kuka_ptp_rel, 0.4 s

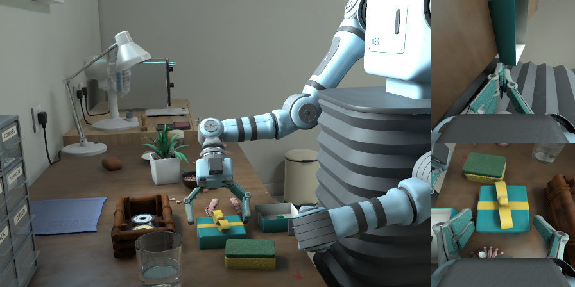R joints 30 -4 56 41 -86 -91, 446 -15 29, 0 70 -71, 100 0 0, 112. L joints 2 2 76 65 -101 -19, 247 26 13, -26 -87 -41, -12 -39 91, 0. Torso joints 368. Camera 534 895 430, -9 -97 -24, -99 10 -2

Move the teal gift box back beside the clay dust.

R: PTP_REL {A1 -0.87, A2 -0.15, A3 5.58, A4 -0.32, A5 -3.54, A6 3.09}
L: PTP_REL {A1 -0.15, A2 1.15, A3 0.56, A4 1.17, A5 -0.41, A6 0.24}
